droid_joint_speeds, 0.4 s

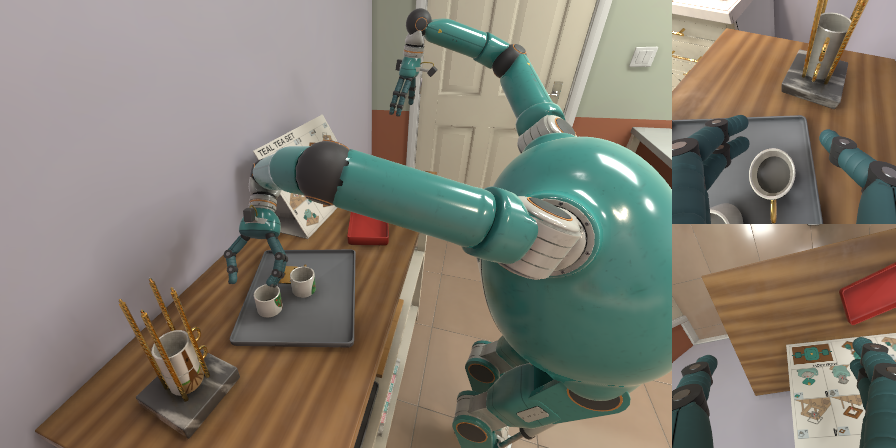R joints 148 87 -97 87 -67 103 121, 494 -353 314, 14 0 -99, 0 100 0, 126, tips 0 -75 146, 12 74 147, -12 74 147. L joints 128 54 -119 74 -84 108 56, 541 378 120, -27 68 -68, 93 36 -1, 69, tips 0 44 146, 12 -42 147, -12 -42 147. Torso joints 419. Base. Camera 102 743 574, 45 -72 -53, -86 -50 -5

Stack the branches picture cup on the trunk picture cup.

[0.00, 0.00, 0.00, 0.00, 0.00, 0.00, 0.00, 0.00, 0.000, 0.000, 0.000, 0.000, 0.000, 0.000, 0.000, 0.000, 0.000, -0.10, -0.21, 0.03, -0.20, 0.17, 0.06, 0.21, 0.46, 0.000, 0.000, 0.000, 0.000, 0.000, 0.000, 0.000, 0.000, 0.000, 0.000, 0.000, 0.000, 0.000]
